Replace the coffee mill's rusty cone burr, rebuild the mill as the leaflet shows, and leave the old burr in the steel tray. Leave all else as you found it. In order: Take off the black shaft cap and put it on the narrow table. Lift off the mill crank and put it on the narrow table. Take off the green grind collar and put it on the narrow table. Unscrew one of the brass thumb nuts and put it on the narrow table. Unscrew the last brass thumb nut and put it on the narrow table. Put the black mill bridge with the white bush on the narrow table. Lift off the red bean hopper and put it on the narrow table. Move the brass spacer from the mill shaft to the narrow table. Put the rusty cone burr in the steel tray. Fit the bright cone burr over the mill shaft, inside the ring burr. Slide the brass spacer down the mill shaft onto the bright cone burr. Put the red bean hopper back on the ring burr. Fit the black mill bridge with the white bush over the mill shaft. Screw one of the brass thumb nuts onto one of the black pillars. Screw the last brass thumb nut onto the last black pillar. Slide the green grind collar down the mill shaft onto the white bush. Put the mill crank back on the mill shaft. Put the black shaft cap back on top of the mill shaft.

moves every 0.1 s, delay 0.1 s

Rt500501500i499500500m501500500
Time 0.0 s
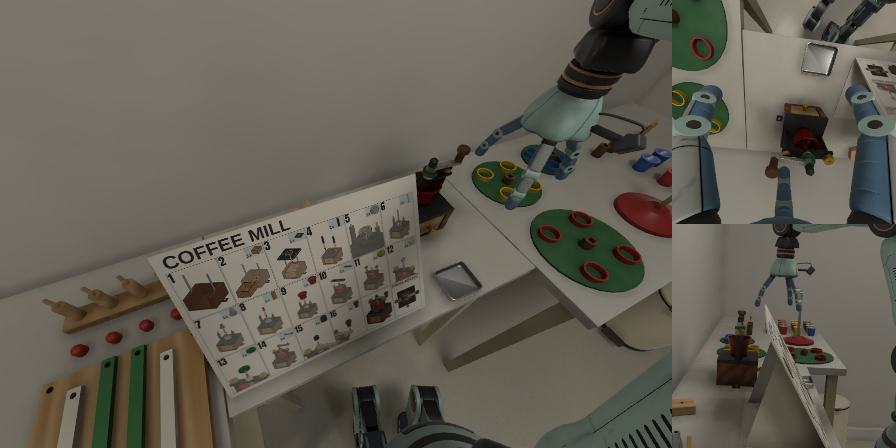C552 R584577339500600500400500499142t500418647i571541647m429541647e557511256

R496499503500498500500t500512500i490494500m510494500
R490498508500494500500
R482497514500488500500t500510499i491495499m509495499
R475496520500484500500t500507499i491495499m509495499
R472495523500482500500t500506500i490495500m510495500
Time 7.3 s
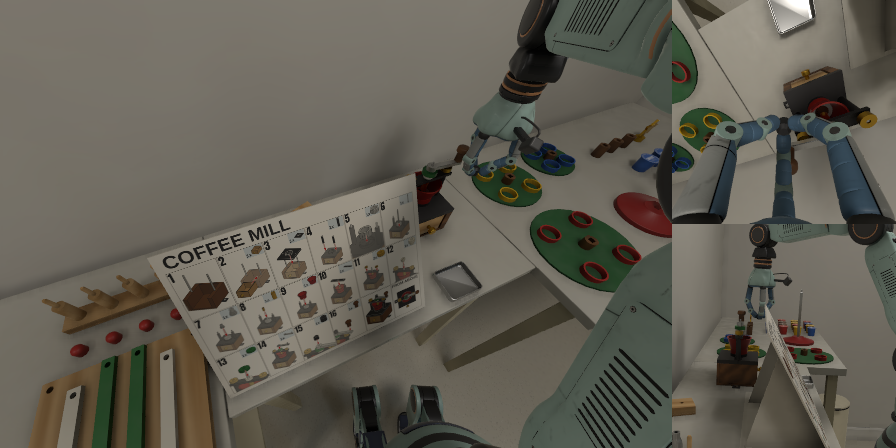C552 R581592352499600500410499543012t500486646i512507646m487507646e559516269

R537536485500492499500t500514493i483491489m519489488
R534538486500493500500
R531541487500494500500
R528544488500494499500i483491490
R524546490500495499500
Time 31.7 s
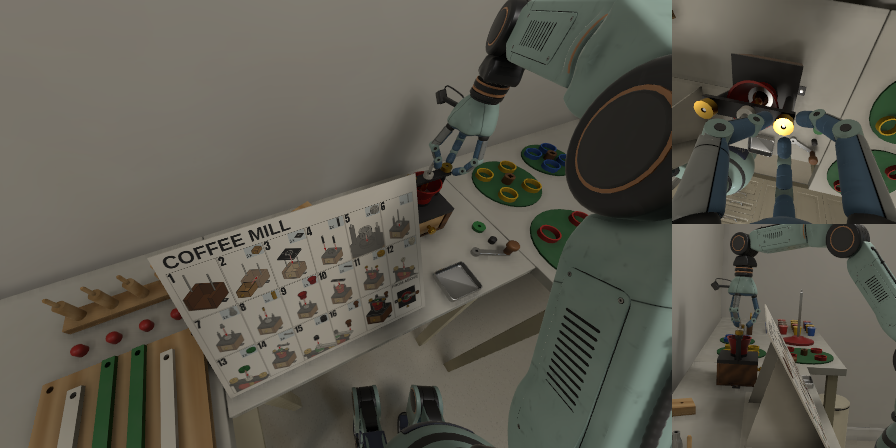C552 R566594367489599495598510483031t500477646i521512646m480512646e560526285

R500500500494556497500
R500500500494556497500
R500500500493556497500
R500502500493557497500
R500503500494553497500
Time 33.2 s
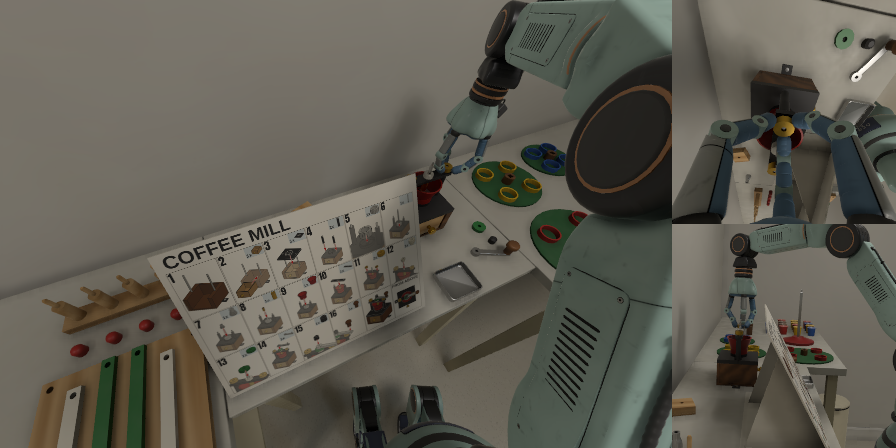C552 R566595367488599495506496400021t500482647i516510647m483509647e560526285

R500501500501488500500t500503498i495497497m505497497
R500501500503472501500t500508496i489493494m510494494
R500500500505456503500
R500500500506449503500t500508497m510495495
R500500500507446503500t500510496i490492494m511495494
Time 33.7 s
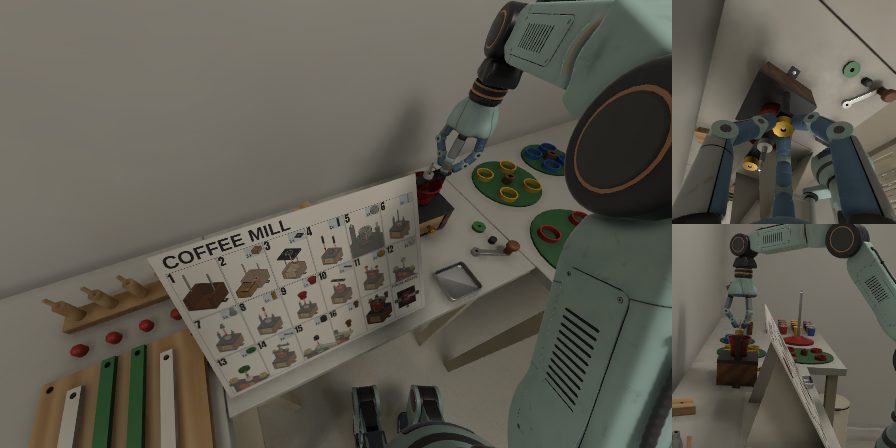C552 R566595367489599495569504428019t500482646i514510646m485508646e559526285

R500499500507446503500t500511495i489491493m513494493
R500500500506446503500i488490493
R500500500506446503500
R500499500506446503500t500512494
R500499500506447503500
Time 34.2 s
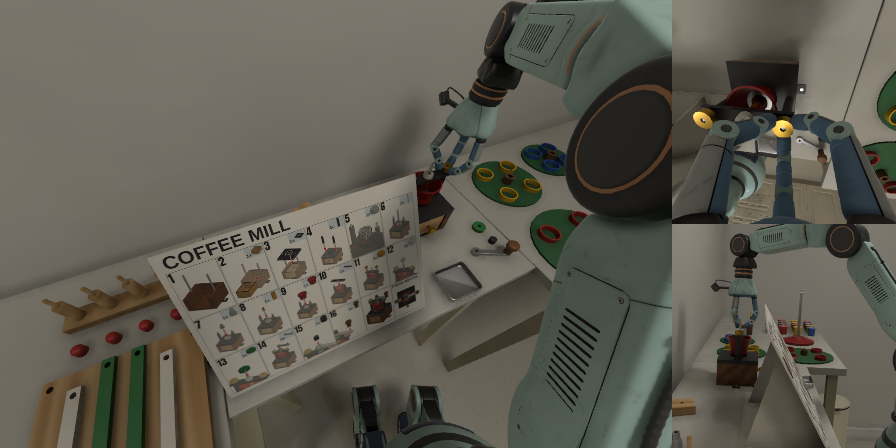C552 R566595367489599495599512512018t500482646i515509646m486508645e560526285

R500500500506446503500
R500499500506446504500m511493495
R500499500506446504500
R500500500507446503500
R500499499507446503500
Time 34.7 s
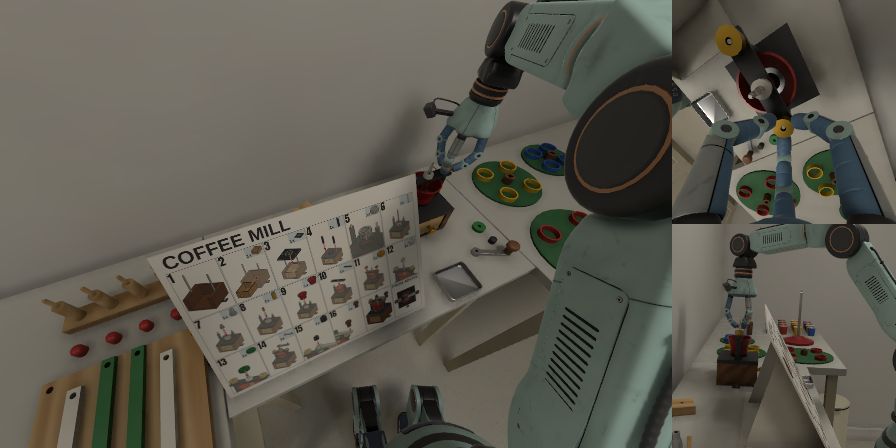C552 R566595367489599496530508595018t500482646i515509646m486508645e560526285

R500499499506446503500
R500500500506446503500i487489492m509493495
R500500500506446503500
R500500499506446503500
R500500499506445503500
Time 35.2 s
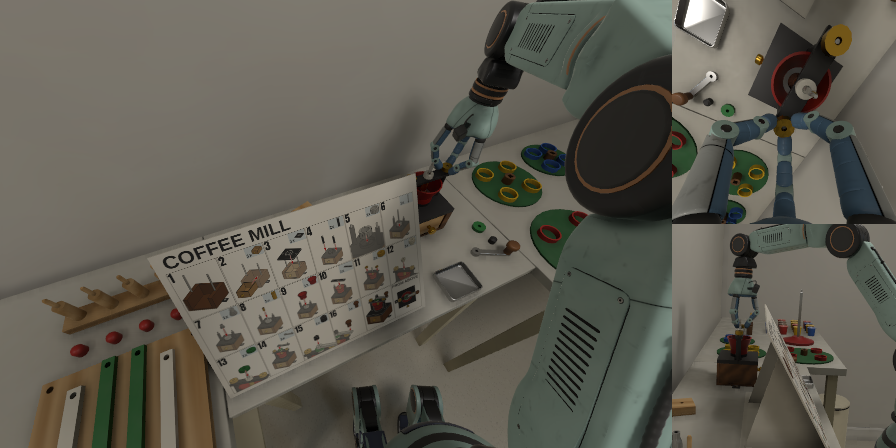C552 R566595367489599495443497582018t500483646i516509647m486509645e560526284

R501500500506446503500
R501500500506446503500
R500500500506446503500i486488491m509491495
R500500500506446503500
R501500500506446503500
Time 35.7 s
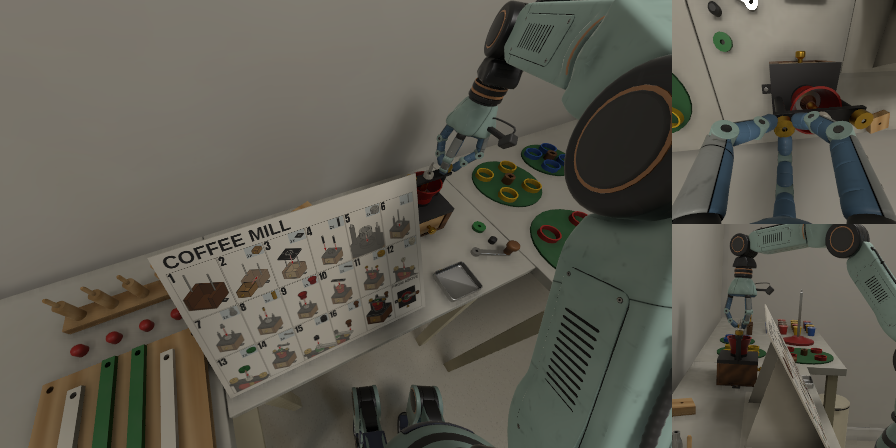C552 R566595367489599495401489493018t500483645i516509647m486509645e560526285

R501500500506446503500
R501500500506446503500
R500500500506447503500
R500500500506450503500
R501500500504468502500
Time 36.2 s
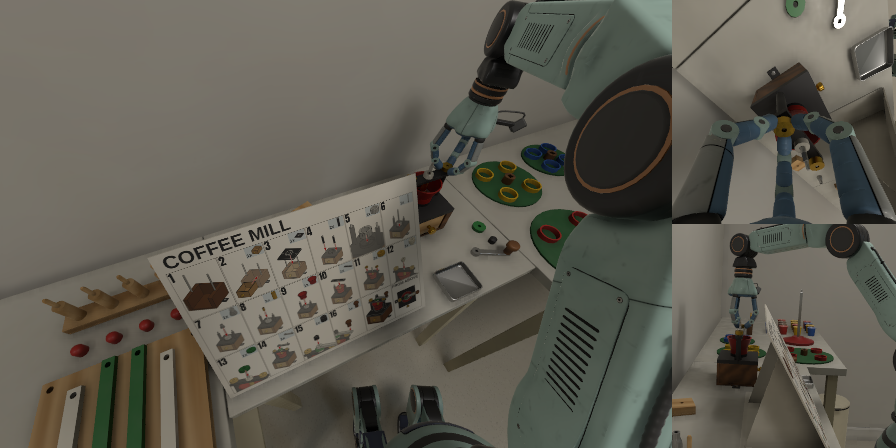C552 R566595367489599495458491410018t500483645i514509646m485509646e560526285

hold
hold
hold
R500500500t500505498i494494496m506495497
R500499500499504500500t500499500i499500500m501500500
R500498500498516500500t500498500i502501500m498501500
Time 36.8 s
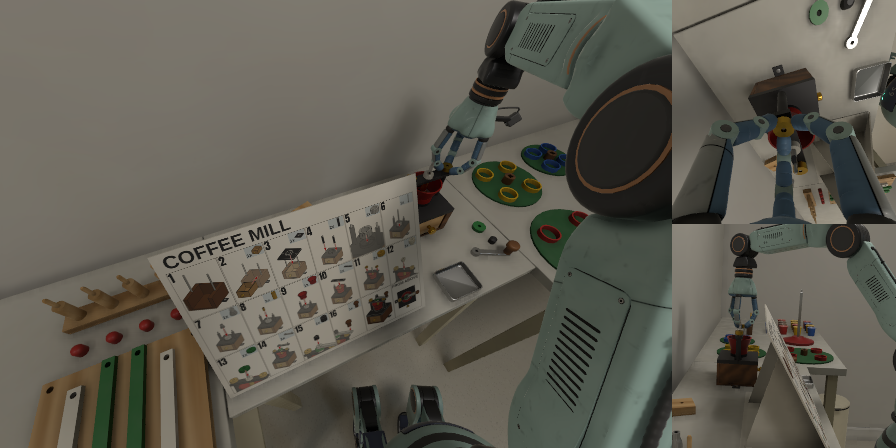C552 R566595367489599495457490410021t500482646i515510646m484510647e560526285

R500498501497529499500t500497500i503502500m497502500
R500498500495542498500
R500499500494551497500t500499500
R500500500493555497500t500499500i502501500m499500500
R500500500493555497500t500498500i502500500m499500500
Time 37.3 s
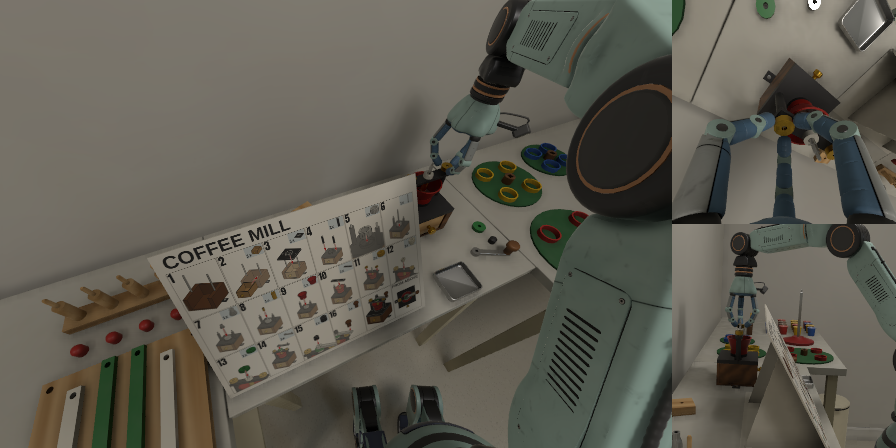C552 R566594367488599495407487467026t500479646i518512646m481511646e560526284

R500500500493556497500t500498501i502500500
R500500500493557497500m499501500
R500500500493556497500t500499501
R500500500494556497500
R500500500494556497500
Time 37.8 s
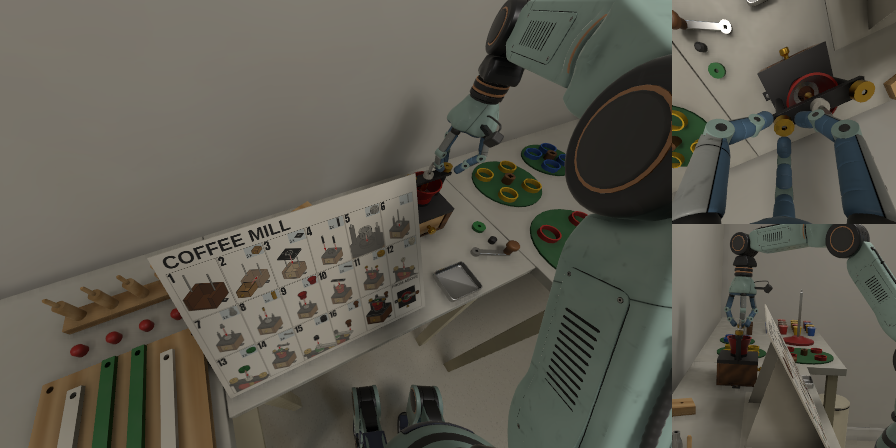C552 R566594367489599495433496574030t500477647i520512646m480512646e560526284

R500500500493557497500
R500500500493556497500
R500500500493556497500
R500500500494556497500
R500500500494556497500
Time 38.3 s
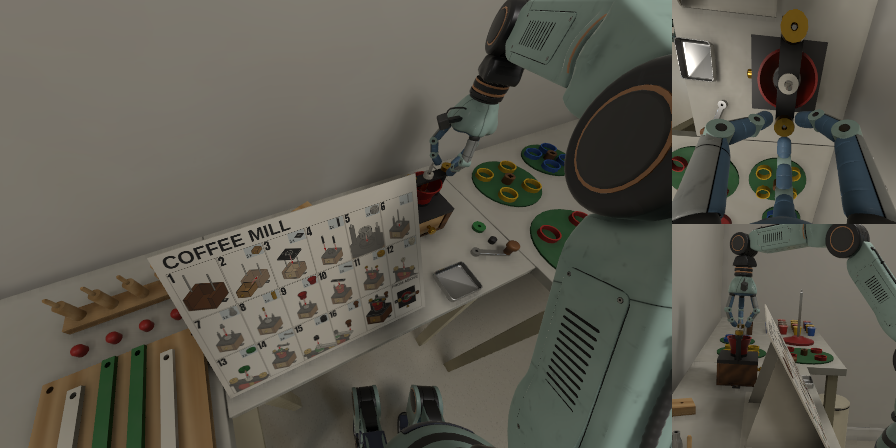C552 R566594367489599495533508594030t500477647i520512646m480512647e560526285

R500500499494557497500
R500500500493557497500
R500500500493556497500
R500500500494556497500
R500500500494556497500
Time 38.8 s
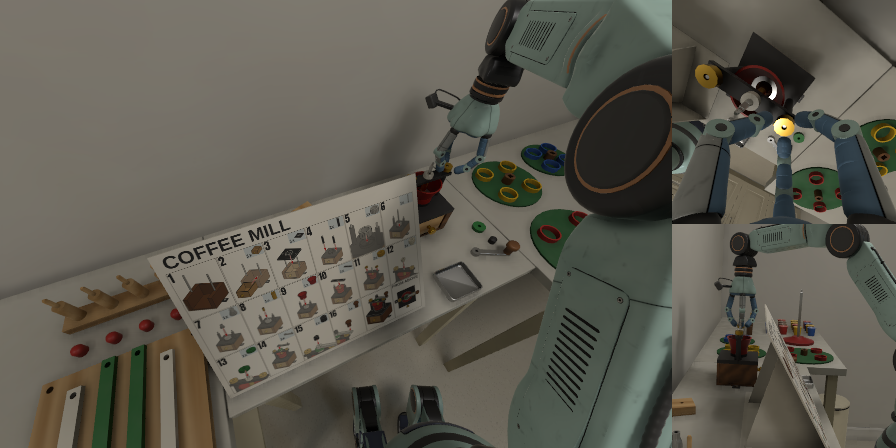C552 R566594367489599495598512516030t500477647i520512646m480512647e559526284

R500500500493557497500
R500500500493557497500
R500500500494556497500
R500500500494556497500
R500500500493556497500
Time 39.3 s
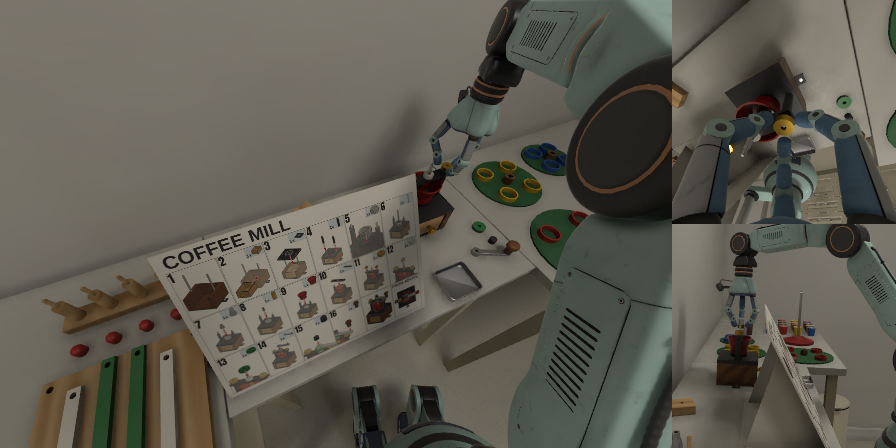C552 R566594367488599495560503420030t500477647i520512646m480512647e560526285

R500502500493556497500
R500503500494552497500
R500502500496533498500
R500501500499512499500
hold
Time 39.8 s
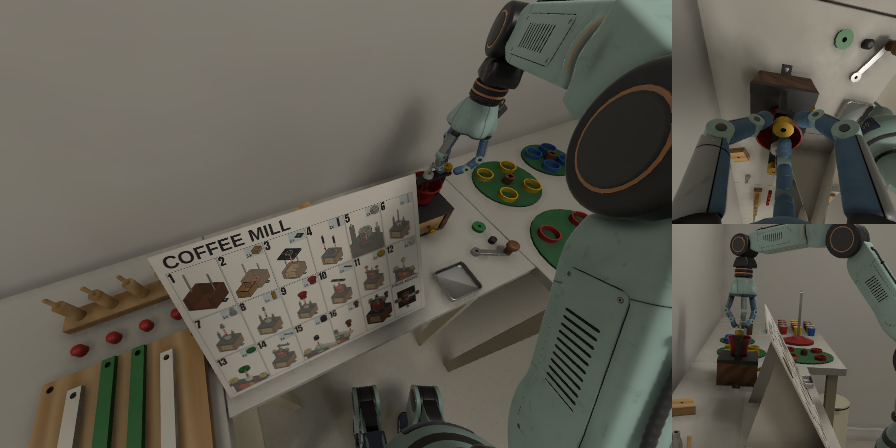C552 R566595367489599495503496400030t500477647i520512646m480512647e560526285

hold
R500500500500499500500t500505500i497498500m504497500
R500500500500498500500
R500500500500498500500t500505500i497498500m504497500
R499500500500497500500t500501500i496498500m504497500
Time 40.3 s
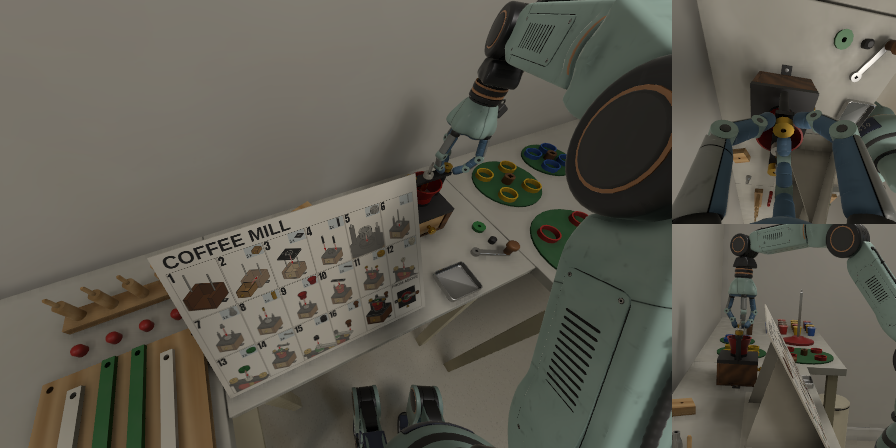C552 R566595367489599495505496400023t500481647i517510646m483510647e560526285

R500500500500494501500m500500499
R500500500501489501500i499499500m500500499
R500500500504473501500t500507497i495497497m507497497
R500500500506456502500t500511496i491494495m513493495
R500500500506448503500t500510496i490493494m513493494
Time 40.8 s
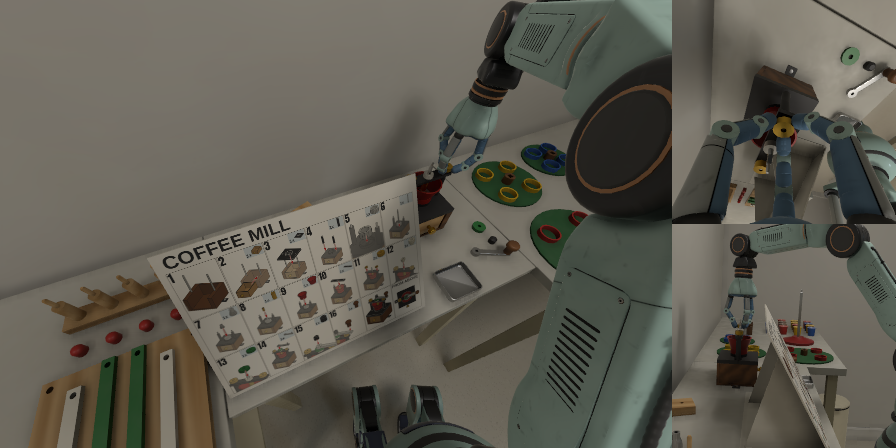C552 R566595367489599495554502416019t500482647i515510646m484508646e560526285

R500499500506447503500t500511495i489492493m513493493
R500499500506446503500t500512495i488491493m515492493
R500499500506446503500t500512494i487490493m515492492
R500499500507446503500i488490493
R500499500507445503500
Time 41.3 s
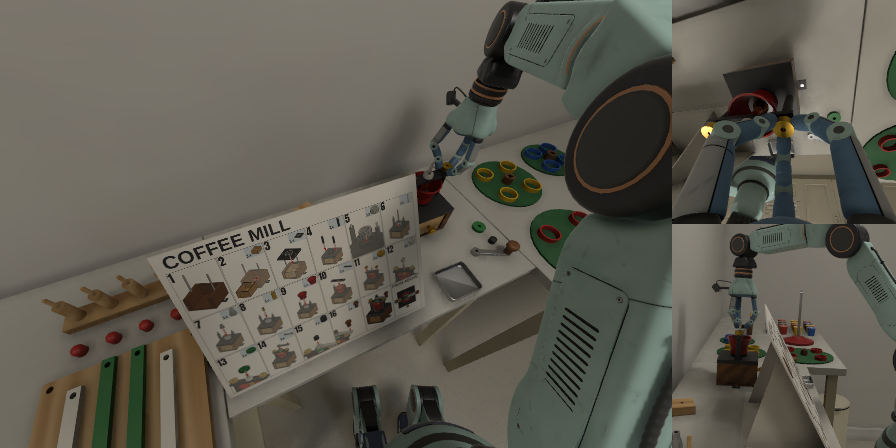C552 R566595367489599495599511502018t500482647i514510646m485508646e559526284

R500499500506446503500
R500499500506446503500
R500499500506446504500
R499499500506446504500
R499499500507446503500
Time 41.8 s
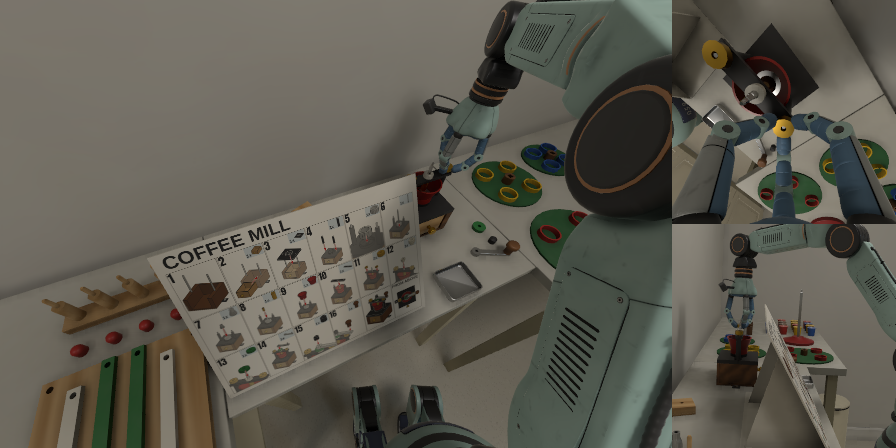C552 R566595367489599495549510587018t500482647i515509646m486508645e559526285

R500499500507446503500
R500499499506446503500t500513494m513493494
R500500500506447503500
R499500499506446504500
R500499499506445504500i487489492
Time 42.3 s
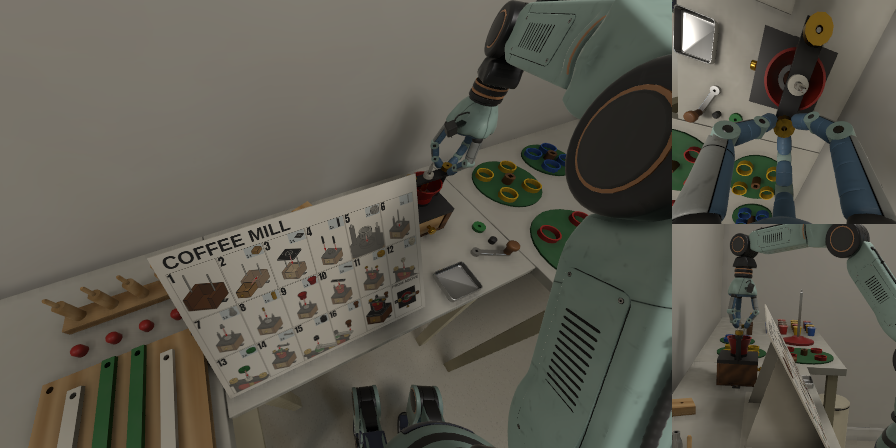C552 R566595367488599495451498587018t500483646i515510646m486509646e560526284

R500500500506445503500
R500500499506446503500
R500500499506446503500
R500500499506446503500
R500500499506446503500t500511495i486489491m513491493
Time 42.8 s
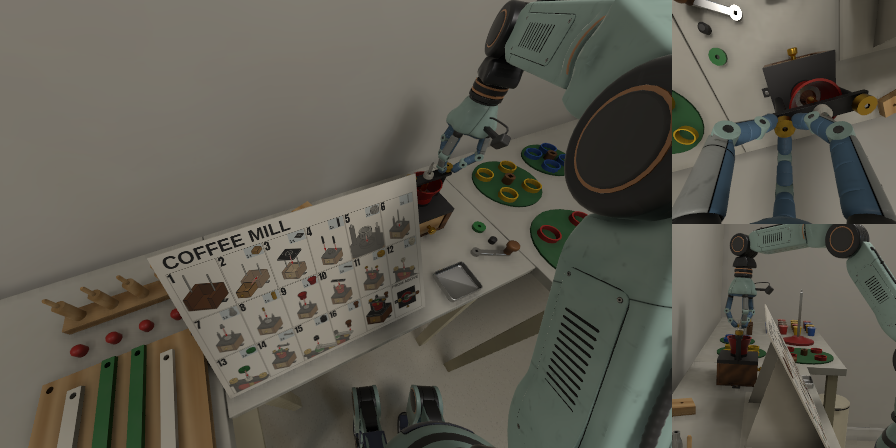C552 R566595367489599495401489513018t500483646i515510647m486509646e560526285

R500500499506446503500
R500500499506447503500
R500500499506446503500
R500500499506446503500
R500500500506450503500
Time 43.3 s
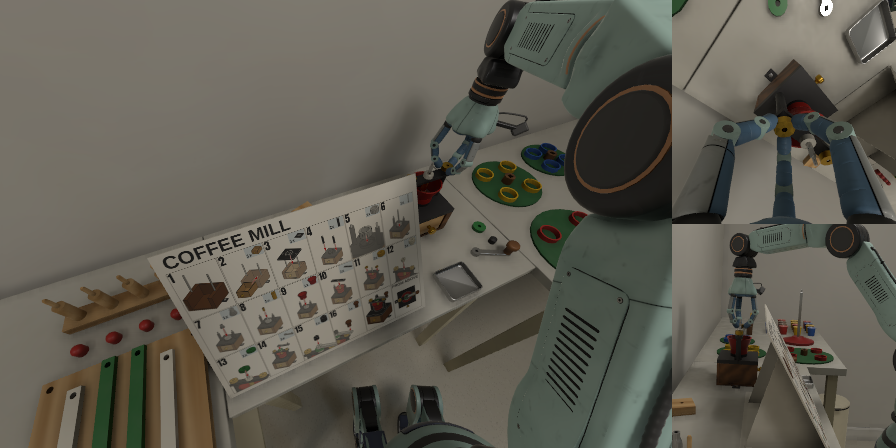C552 R566595367489599495446490416018t500483646i515510646m485509647e560526285

R501500500504469502500
R501500500501489501500t501511495m515491492
Rt501509496i490490493m513493493
Rt501508496i491491494m511494494
Rt500506498i494493496m508495496
R500499500500501500500t500502499i498498499m503498499
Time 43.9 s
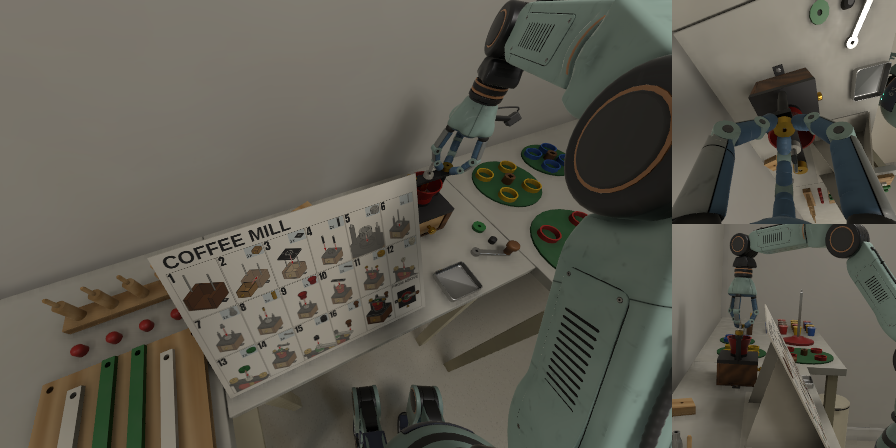C552 R566595367489599495462491408019t500483646i515510646m485509647e560526285

R500499500500504500500t500499500i501501500m499500500
R500498500498515499500t500497500i502501500m497501500
R501498500496528499500t500497500i503502500m497502500
R500499500495542498500i502501500
R500500500494551497500m498501500
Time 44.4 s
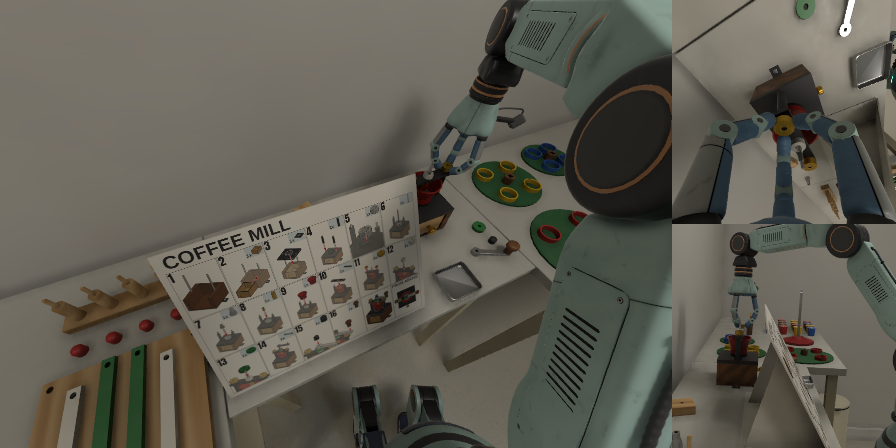C552 R566594367488599495429488431026t500479647i518512646m481511647e560526285

R500500500493555497500t500499500i501500500
R500500500493557497500t500499500
R500500500494556497500t500499500
R500500500494556497500t500499500i501499500
R500500500493556497500
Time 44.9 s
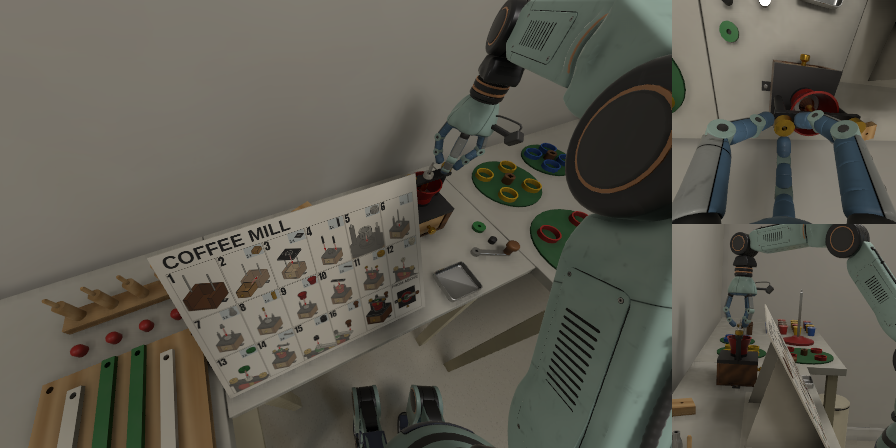C552 R566594367489599496402490519028t500478647i518512646m480511647e560526284

R500500500493557497500
R500500500493556497500
R500500500493556497500
R500500500494557497500
R500500500494557497500
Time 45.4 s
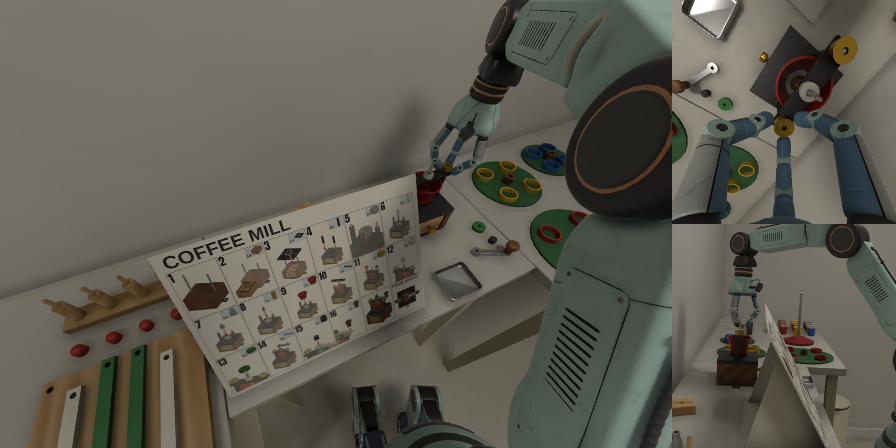C552 R566594367489599495481503598029t500478647i519511646m480511647e559526284

R500500499493556497500
R500500500493556497500
R500500500494556497500
R500500500494557497500
R500500500494556497500
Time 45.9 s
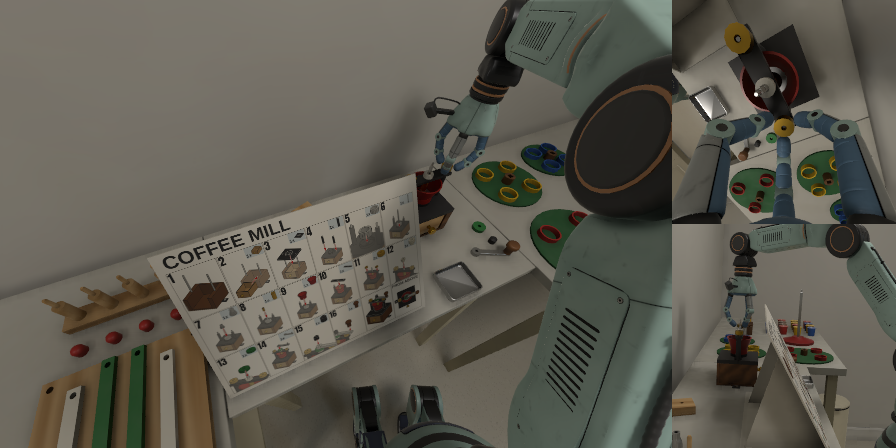C552 R566594367489599495569511572029t500478647i519511646m480511647e559526284

R500500500493557497500
R500500500493556497500
R500500500494557497500
R500500500494556497500
R500500500494556497500
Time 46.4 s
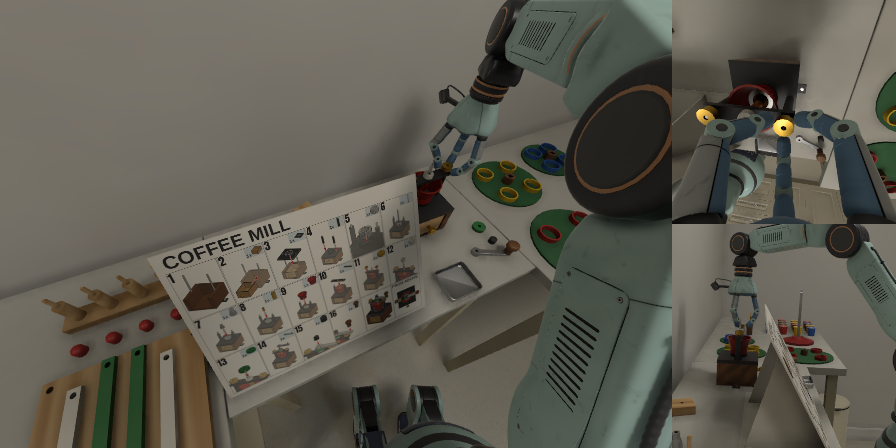C552 R566594367489599495592509463029t500478647i519511646m480511647e560526285

R500500500493557497500
R500500500493557497500
R500501500493556497500
R500502500494552497500
R500502500496533498500
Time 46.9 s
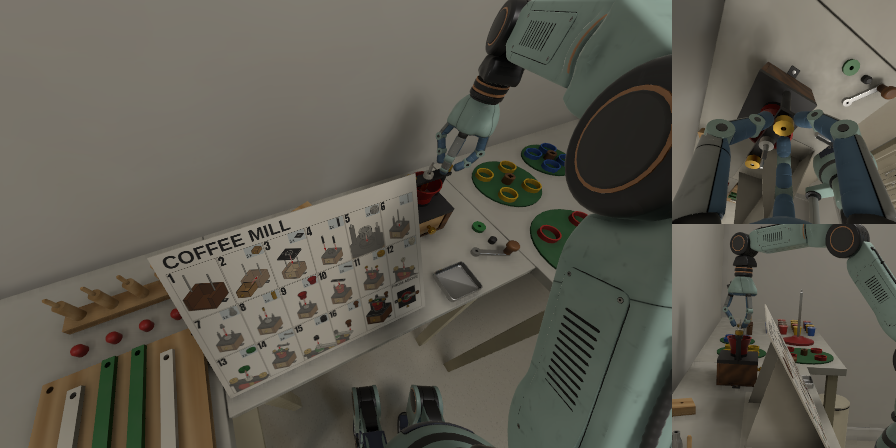C552 R566595367488599495523498403029t500478647i519511646m480511647e560526285

R500501500499512499500
hold
hold
R499500500500499500500t500505500i496498500m506497499
R499500500500498500500
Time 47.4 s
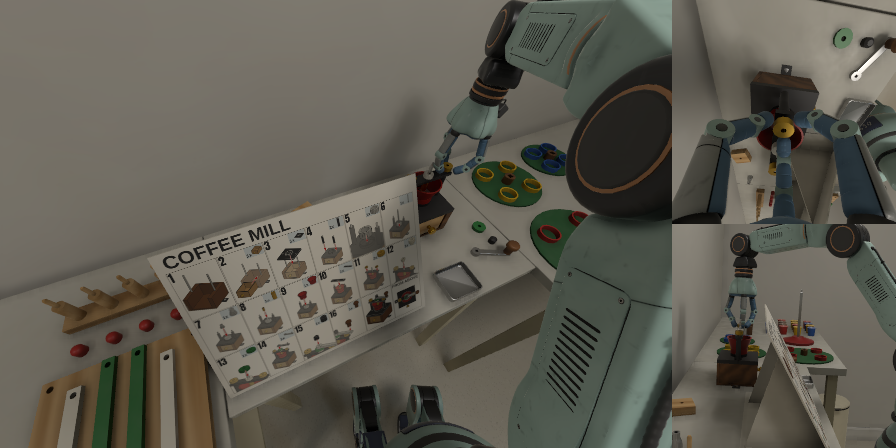C552 R566595367489599495504496400027t500479647i519511646m481511647e560526285

R500500500500498500500t500505500i496498500m505497500
R500500500500498500500t500499500i500500501m502499500
R500500500501495501500t500505498i495497497m505497497
R500500500501488501500t500510496i489493494m511494494
R501500500503472501500
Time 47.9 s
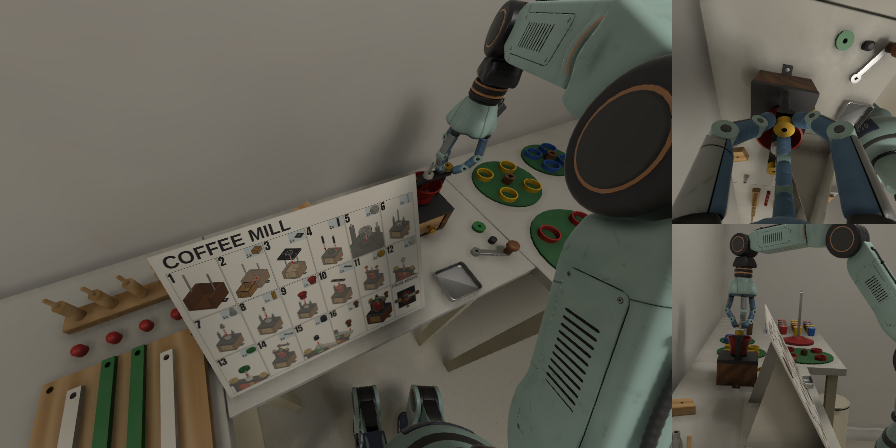C552 R566595367488599495514497401020t500482647i516509646m485508646e560526285

R500500500505456502500t500508496
R500499499506448503500t500508496m512495494
R501499500506446503500t500509495i489491494m513495493
R501499500507446503500t500511495i488491493m515495493
R500499500507445503500i488490493
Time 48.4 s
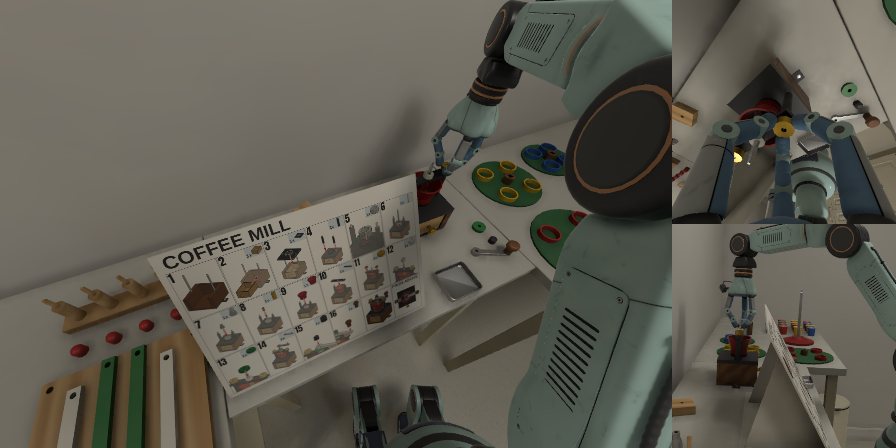C552 R566595367489599495583506444019t500482646i515510646m485507646e560526284

R500499500506446503500
R500499500506447503500m515496493
R500499500506446504500
R500500500506445504500
R500500501507446503500
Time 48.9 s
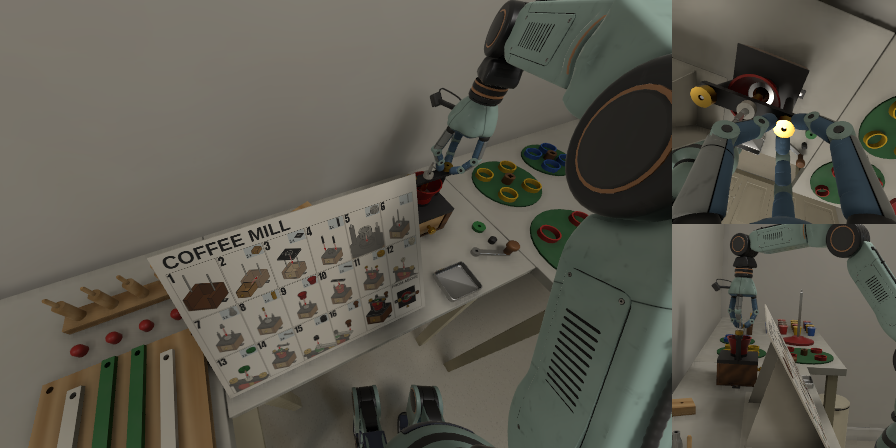C552 R566595367489599495585512552018t500482646i515509646m486507645e559526285

R500499501507447503500
R500499500506446503500t500512494i487489492m514497494
R500500501506446503500
R499500500506445503500
R499499500506446503500
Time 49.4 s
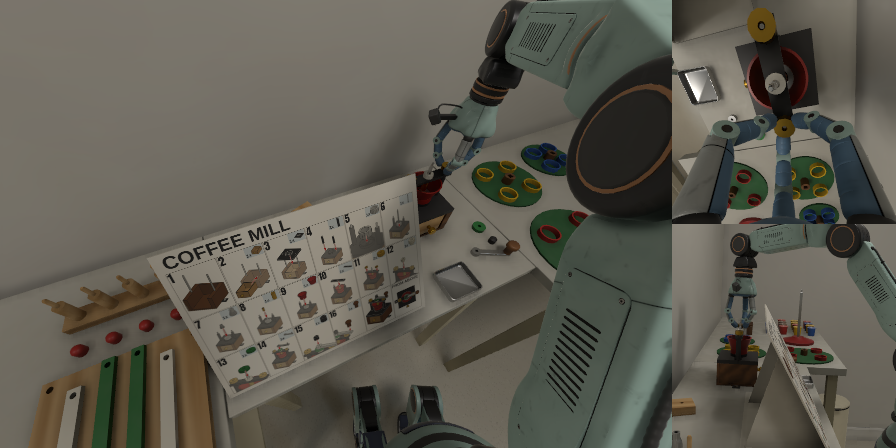C552 R566595367489599495510506599018t500483646i516509647m486507645e559526284

R499499500506446504500
R499499500506445504500
R499500500506445503500t500510495i485489490
R499500500506446503500
R499499499506447503500
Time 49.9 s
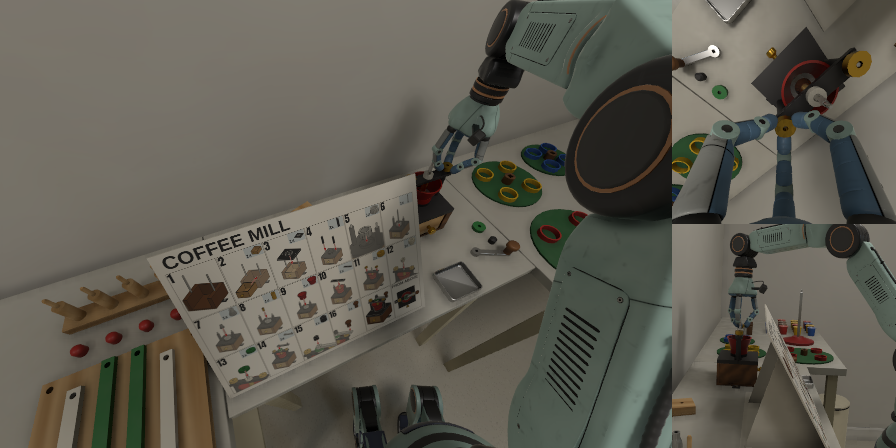C552 R566595367489599495420494560018t500483646i516509647m487508645e560526285

R499499499506446503500
R499500499506446503500
R499500499506446504500
R500500499506446504500
R500500499506445503500
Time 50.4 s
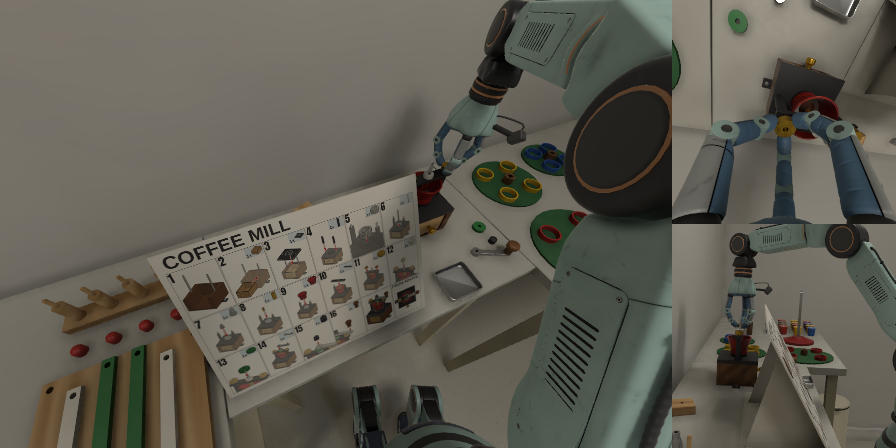C552 R566595367488599495408487463018t500484645i516509647m486508646e560526285

R500500499506446503500
R500500499506450503500
R500500499504469502500
R500500499501489501500
R501500499500498500500
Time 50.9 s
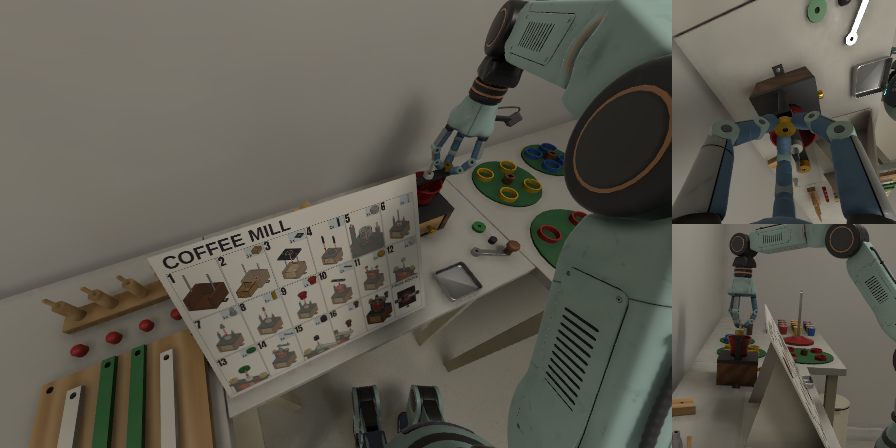C552 R566595367488599495462491408018t500483645i516509646m486508646e560526285

hold
Rt500507498i489491494m512497495
R501499499500501500500t500502499i496497498m504499498
R501499499499505500500t500499500i501501500m499501500
R501498500498516499500t500497500i503502500m498502500
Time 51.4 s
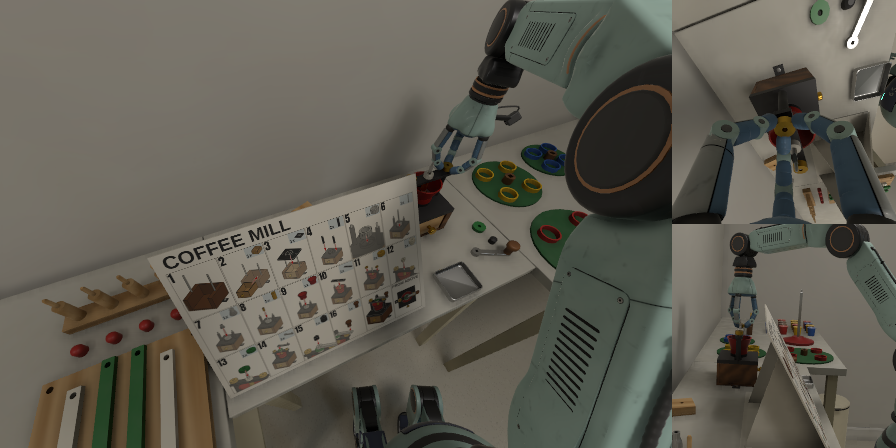C552 R566595367489599495457490410022t500481646i517510646m484509647e560526285

R501498500497528499500m498502500
R500498500495541498500
R500499500494551497500
R500500500493554497500
R500500500493555497500m499500500
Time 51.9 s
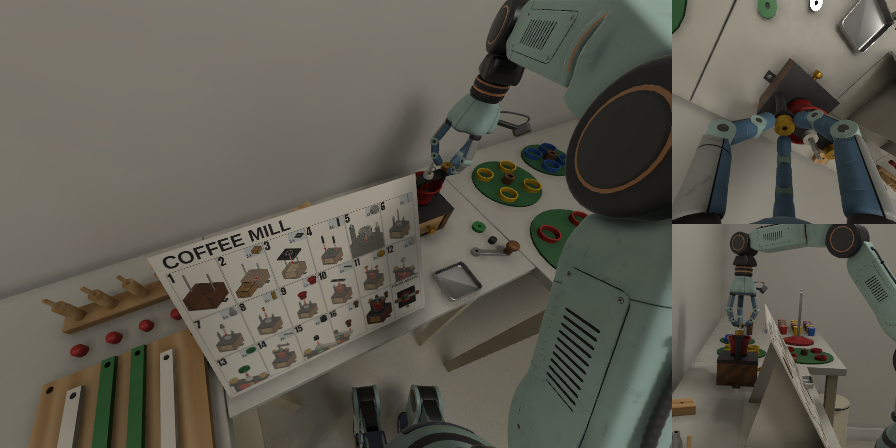C552 R566594367488599495407487465026t500480646i519511646m482510647e560526285

R500500500494555497500t500499500i501500500m498501500
R500500500494554497500t500498500
R500500500494554497500t500498501
R500500500493555497500
R500500500493555498500
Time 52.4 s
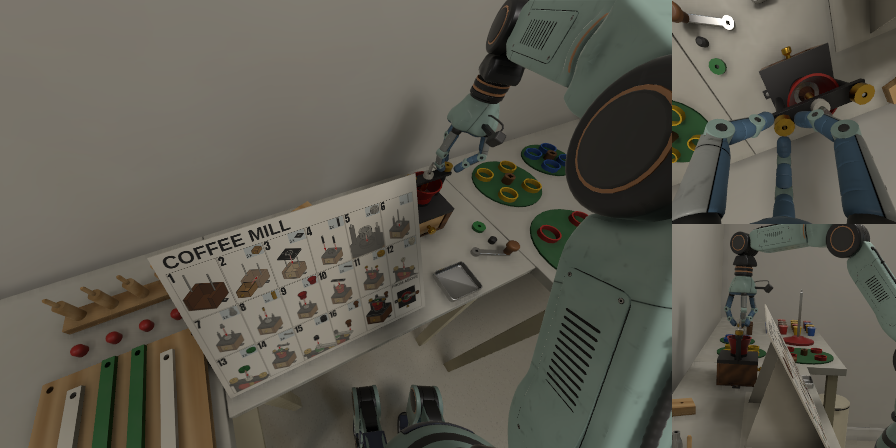C552 R566594367489599495423494563029t500478647i519511646m480511647e560526285

R500500500494555497500t500499500
R500500500494555497500
R500500499493555497500
R500500500493554497500
R500500500494555497500
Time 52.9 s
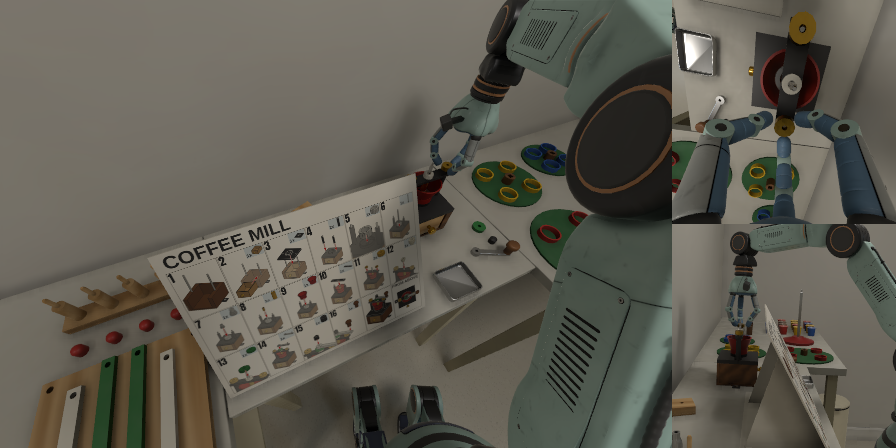C552 R566594367489599495515507599029t500477647i519511646m480511647e560526285

R500500500494555497500
R500500500494555497500
R500500500494555497500
R500500500494555497500
R500500500494555497500
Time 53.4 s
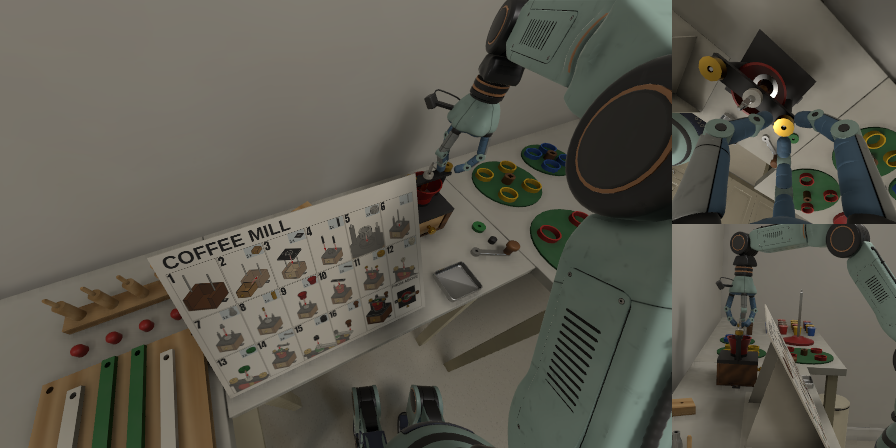C552 R566594367489599495596512526029t500477647i519511646m480511647e560526284

R500500500493555497500
R499500500493555498500
R500501500494555497500
R500502500494555497500
R500502500494551497500
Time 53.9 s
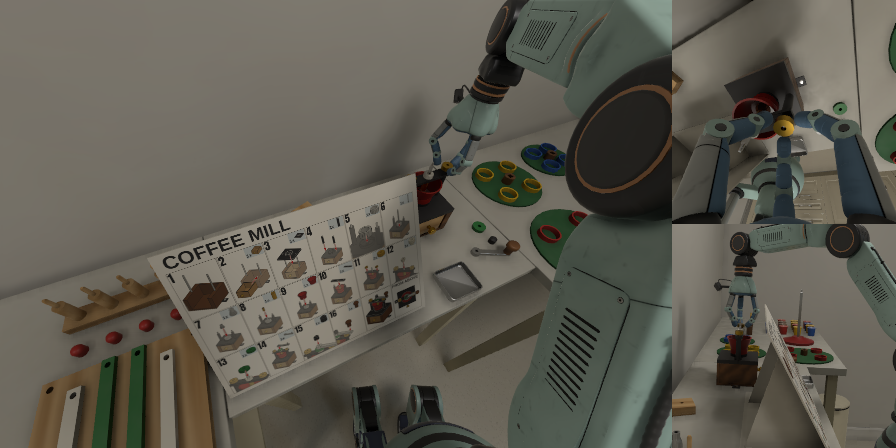C552 R566594367488599495578506437029t500477647i519511646m480511647e560526285

R500502500496532498500
R500501500499511499500
hold
hold
R500500500500499500500t500505500i496498500m504497500
